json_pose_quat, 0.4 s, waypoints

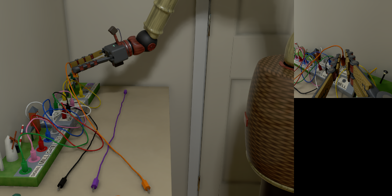R 779 -21 163, 78 57 -25, 59 -81 0, 13. Base. Camera 342 902 433, 19 -91 -36, -98 -20 -1
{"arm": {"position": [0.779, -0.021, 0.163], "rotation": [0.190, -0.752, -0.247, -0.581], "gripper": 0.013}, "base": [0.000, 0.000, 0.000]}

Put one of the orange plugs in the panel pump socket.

{"arm": {"position": [0.827, 0.011, 0.098], "rotation": [0.172, -0.721, -0.193, -0.644], "gripper": 0.000}}
